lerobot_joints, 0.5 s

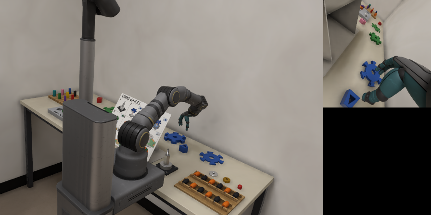R joints -10 55 -11 57 50 60 -87, 620 142 961, 0 0 -100, 38 93 0, 60, tips 12 3 104, 17 75 105, 3 75 105. Torso joints 590. Base. Camera -660 -696 1597, 74 59 -33, 65 -75 13
{"j1.pos": -9.8, "j2.pos": 55.3, "j3.pos": -11.2, "j4.pos": 57.3, "j5.pos": 50.3, "j6.pos": 59.9, "j7.pos": -86.5, "grip.pos": 74, "thumb_x.pos": 12.5, "thumb_y.pos": 3.1, "thumb_z.pos": 104.2, "index_x.pos": 17.4, "index_y.pos": 75.4, "index_z.pos": 105.3, "middle_x.pos": 3.5, "middle_y.pos": 75.4, "middle_z.pos": 105.0, "t1.pos": 589.7, "forward.pos": 0.0, "left.pos": 0.0, "turn_left.pos": 0.0}

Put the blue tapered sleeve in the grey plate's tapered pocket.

{"j1.pos": -4.7, "j2.pos": 66.4, "j3.pos": -7.7, "j4.pos": 54.3, "j5.pos": 52.2, "j6.pos": 55.0, "j7.pos": -95.3, "grip.pos": 75, "thumb_x.pos": 12.5, "thumb_y.pos": 3.0, "thumb_z.pos": 104.1, "index_x.pos": 17.4, "index_y.pos": 75.5, "index_z.pos": 105.3, "middle_x.pos": 3.8, "middle_y.pos": 76.3, "middle_z.pos": 105.0, "t1.pos": 589.8, "forward.pos": 0.0, "left.pos": -0.3, "turn_left.pos": 0.0}
